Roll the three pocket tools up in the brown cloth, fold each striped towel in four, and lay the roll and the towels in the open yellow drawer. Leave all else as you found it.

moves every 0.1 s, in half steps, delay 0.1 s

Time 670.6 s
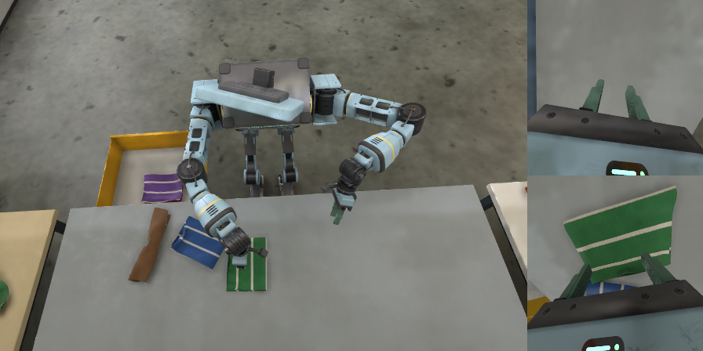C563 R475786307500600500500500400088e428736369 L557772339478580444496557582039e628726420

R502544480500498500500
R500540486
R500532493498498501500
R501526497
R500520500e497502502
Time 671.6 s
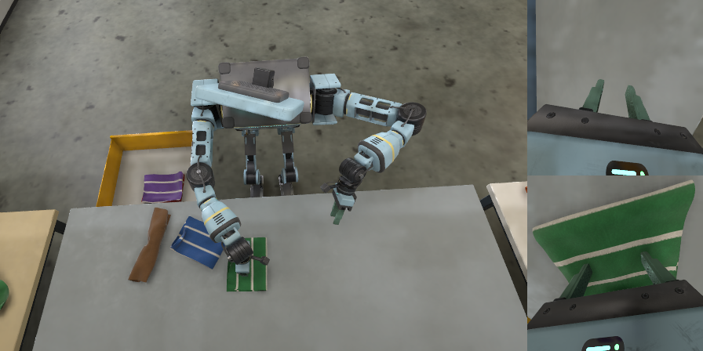C563 R476799304500600500501500400088e433742369 L557772339478580444496557582039e628726420

R535502507500506500500
R543502508500506500500
R544502510500506500500
R538502516500508500500
R531502519500516500500
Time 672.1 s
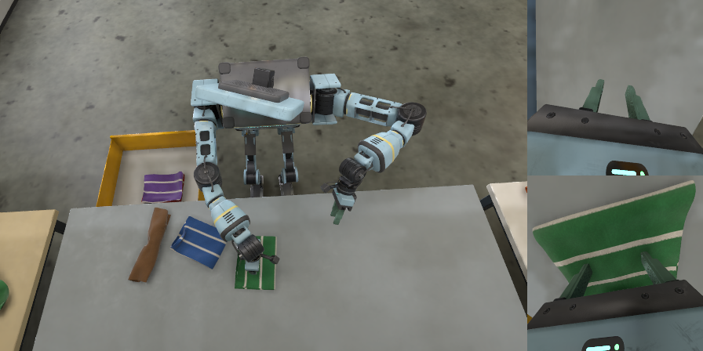C563 R486799307500600500495500400088e440742370 L558772339478580444495557582039e628726420

R524502523499522498500
R524502530499526498500
R521502537502526499500
R520502539502526499500e477492498
R520502539500526500500
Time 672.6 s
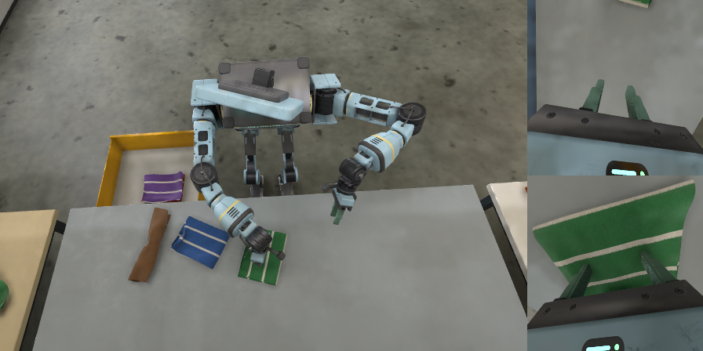C563 R492799316500600500473500404088e435742369 L557772339478580444496557582039e628726420

R517502539500528500500
R515502535500528500500
R512502530500526500500
R508502521502520499500
R505502508502510499500
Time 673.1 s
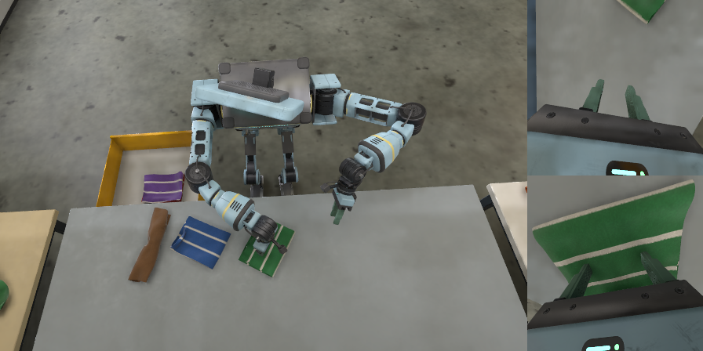C563 R496799324500600500452500413088e432741369 L557772339478580444495557582039e628726420

R501502502
hold
hold
R500502507500510500500
R501502516500522500500
R500502523500526500500
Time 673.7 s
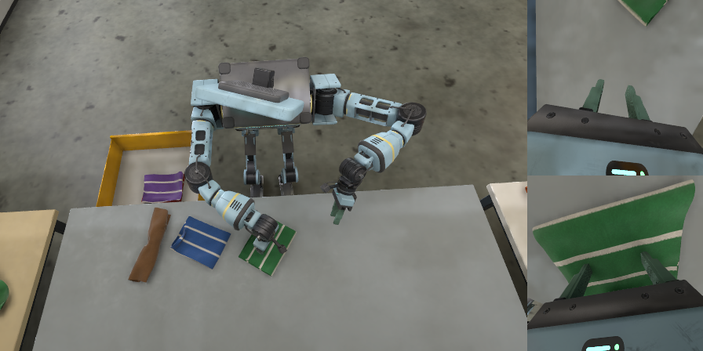C563 R496799325500600500446500416088e431741369 L557772339478580444495557582039e628726420

R500502526500526500500
R501502528500526500500e486492500
R500502531500526500500e486490500
R501502535500526500500
R499502536502526499500
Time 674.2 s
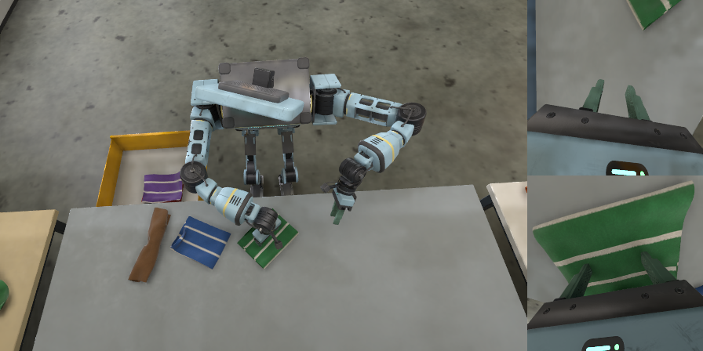C563 R496799333500600499427500431088e426739369 L557772339478580444495557582039e628726420

R501502535503526501500
R501504535501526502500
R501502535500524500500
R498502534500524500500
R498502534500526500500
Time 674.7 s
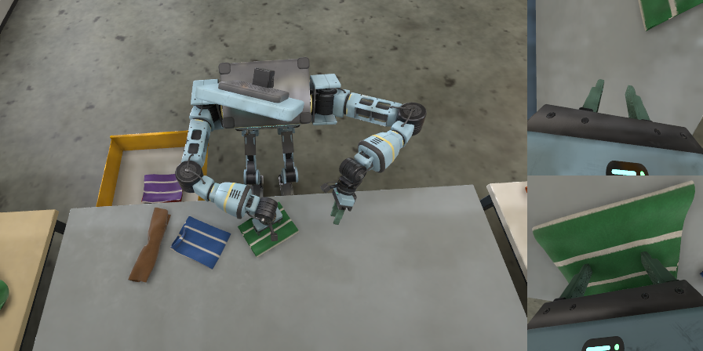C563 R496799342500600499413500450088e422739369 L557772339478580444495557582039e628726420

R500502533501526502500
R499502532503526501500e489492502
R497502533502526499500
R495502534500526500500
R495502534500526500500
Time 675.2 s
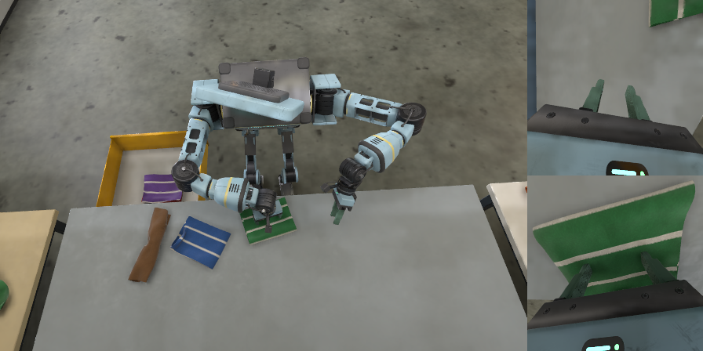C563 R496799351500600500404500472088e419738370 L557772339478580444495557582039e628726420

R497502533500524500500
R498502534501522502500
R498502534503516501500
R496502535502510499500
R497502533500508500500
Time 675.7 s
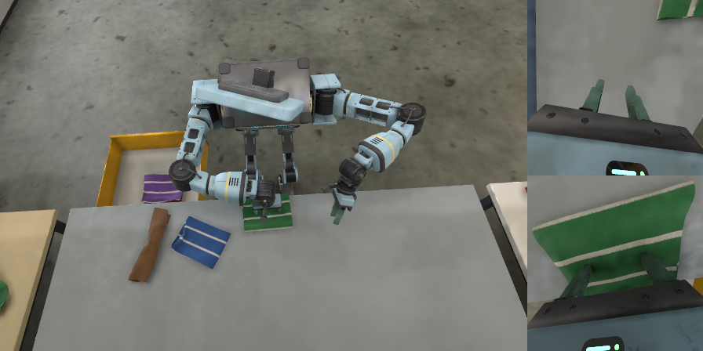C563 R495799360500600500400500491088e417738370 L558772339478580444495557582039e628726420

R496502528500506500500
R499502517
hold
hold
hold
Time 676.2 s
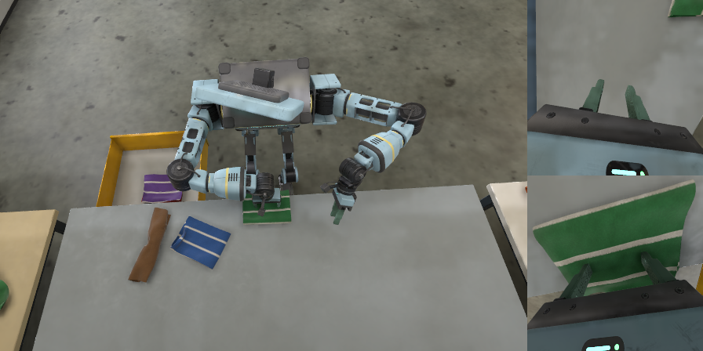C563 R494799365500600500400500495088e416737370 L557772339478580444495557582039e628726420

hold
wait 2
R499502503
R500502504
R500502504
R500502504
